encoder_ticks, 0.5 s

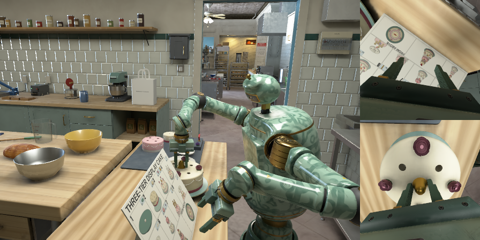R joints 121 10 -105 92 137 -93 11, 473 8 129, 0 1 -100, -100 -8 0, 38. L joints 109 108 -93 132 115 -71 49, 401 402 134, 51 -28 -81, -3 94 -34, 80. Torso joints 258. Base. Camera 473 1105 637, 1 -97 -26, -100 -1 1
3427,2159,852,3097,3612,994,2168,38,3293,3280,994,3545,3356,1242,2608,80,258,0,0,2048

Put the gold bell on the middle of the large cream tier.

3419,2159,850,3098,3603,999,2168,52,3293,3280,994,3545,3356,1242,2608,80,258,0,0,2048
